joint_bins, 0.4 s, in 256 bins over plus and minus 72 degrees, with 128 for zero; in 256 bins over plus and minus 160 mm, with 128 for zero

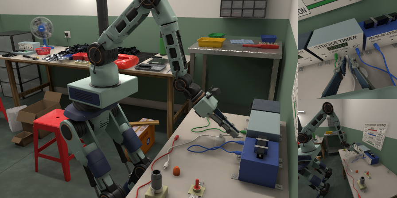R joints -3 43 3 123 -5 -34 -1, 630 78 834, 75 14 -65, 18 -98 0, 12. Torso joints 328. Camera 906 -906 1359, -53 77 -36, 83 56 -2

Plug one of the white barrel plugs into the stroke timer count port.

126 128 127 124 131 133 128 0 128
